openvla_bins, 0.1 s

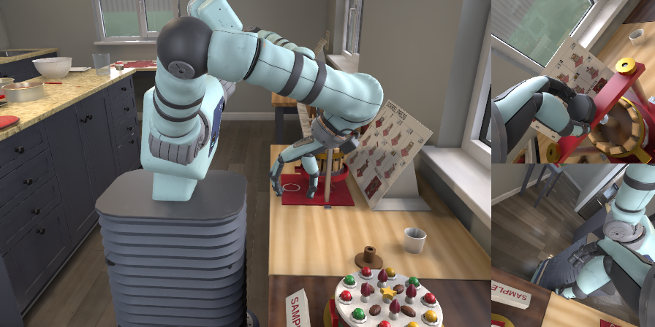R 93 52 728, 2 92 39, -95 -11 31, 44, tips 13 11 105, 20 67 106, 6 68 106. L 277 -161 1288, 2 92 38, -98 -6 20, 41, tips 11 -9 104, 20 -64 105, 5 -61 105. Base. Camera 629, -2 -92 -39

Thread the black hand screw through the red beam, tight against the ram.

128 128 128 128 128 128 139 128 128 128 128 128 128 128 128 128 128 128 128 128 128 128 85 128 138 130 128 122 129 128 124 129 128 128 128
